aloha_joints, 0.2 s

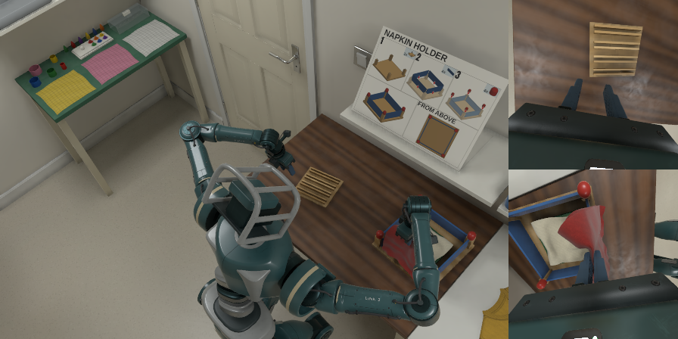R joints 115 62 -102 104 -76 97 136, 435 -307 937, -1 0 -100, -100 7 1, 5. L joints 117 66 -107 127 -83 77 -119, 397 231 901, 21 -13 -97, 1 -99 13, 40. Torso joints 265. Base. Camera -320 -656 2369, 33 53 -78, 73 -67 -14
[2.037, 1.153, -1.863, 2.209, -1.456, 1.351, -2.080, 0.36, 2.008, 1.075, -1.784, 1.817, -1.324, 1.689, 2.372, 0.05, 0.265, 0.000, 0.000, 0.000]

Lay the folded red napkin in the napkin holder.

[2.036, 1.152, -1.863, 2.208, -1.457, 1.350, -2.080, 0.36, 2.007, 1.075, -1.784, 1.816, -1.325, 1.688, 2.371, 0.06, 0.265, -0.002, 0.000, 0.000]
